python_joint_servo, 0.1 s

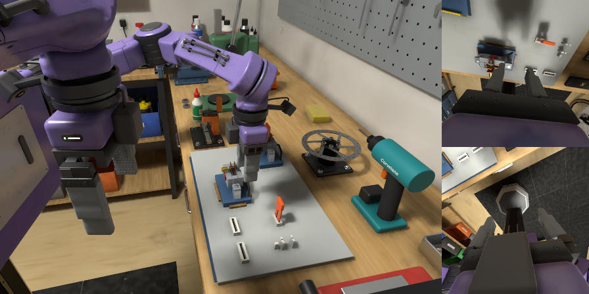R joints 146 38 72 116 101 110 -145, 346 -96 280, 0 0 -100, 0 -100 0, 94. L joints 105 38 81 93 -43 -109 -79, 531 153 125, 0 0 -100, 22 -98 0, 44. Torso joints 750. Base. Camera 483 -368 527, -2 83 -55, 100 1 -1
right.servo_j([2.551, 0.668, 1.256, 2.023, 1.764, 1.911, -2.529])
right.gripper.move(0.094)
left.servo_j([1.838, 0.670, 1.407, 1.618, -0.747, -1.908, -1.376])
left.gripper.move(0.044)
torso.move(0.750)
base.move(0.000, 0.000, 0.000)

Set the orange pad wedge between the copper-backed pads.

right.servo_j([2.552, 0.668, 1.256, 2.021, 1.765, 1.913, -2.531])
left.servo_j([1.778, 0.501, 1.420, 1.395, -0.786, -1.884, -1.438])
